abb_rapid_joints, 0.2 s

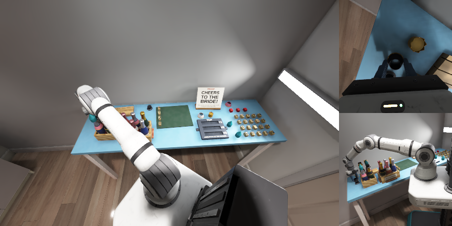R joints 10 71 50 0 59 10, 776 -126 21, 0 0 -100, -35 -94 0, 44. Torso joints 496. Base. Head -57 49. Camera -34 85 765, 36 -55 -75, -84 -55 0
MoveAbsJ [10.0,70.8,50.2,0.0,58.9,10.3], vmax, fine, tool0;
g_MoveTo 44.1;
Set_torso [496.5];
Set_base [0.0,0.0,0.0];
Set_head [-56.9,48.6];

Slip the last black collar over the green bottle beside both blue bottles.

MoveAbsJ [10.0,71.3,50.0,0.1,58.9,10.3], vmax, fine, tool0;
g_MoveTo 43.5;
Set_base [0.3,0.0,0.0];
Set_head [-56.8,48.6];
